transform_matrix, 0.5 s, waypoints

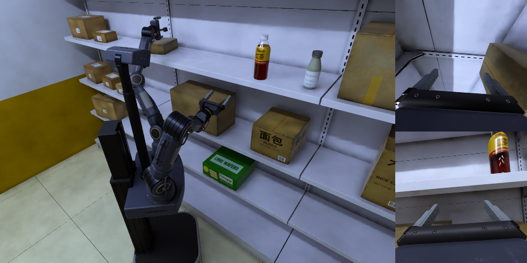R 419 157 1315, 66 65 37, 70 -71 0, 110. L 95 772 1577, 28 96 -4, -1 -3 -100, 110. Camera 230 -1009 1880, 4 83 -56, 100 -8 -5
right matrix: -0.265 0.704 0.659 0.419 -0.264 -0.710 0.653 0.157 0.927 -0.001 0.374 1.315; gripper: 0.110
left matrix: 0.960 -0.010 0.279 0.095 -0.279 -0.035 0.960 0.772 0.000 -0.999 -0.036 1.577; gripper: 0.110

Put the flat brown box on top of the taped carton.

right matrix: -0.265 0.704 0.659 0.420 -0.265 -0.710 0.652 0.157 0.927 -0.002 0.375 1.315
left matrix: 0.962 -0.010 0.271 0.116 -0.272 -0.033 0.962 0.828 -0.001 -0.999 -0.034 1.548
